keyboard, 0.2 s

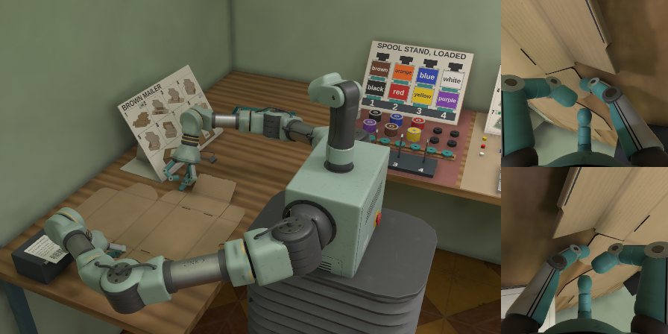R -249 1004 1451, -21 87 -44, -37 -48 -79, 9, tips 0 0 146, 17 9 108, -16 10 108. L -415 1004 1092, 21 87 44, -37 49 -79, 9, tips 0 0 147, 16 -9 108, -16 -10 108. Base. Camera 1817, -1 54 84, 100 1 0

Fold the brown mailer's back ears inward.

R> a1 r5 s2 L> d2 r5 w2
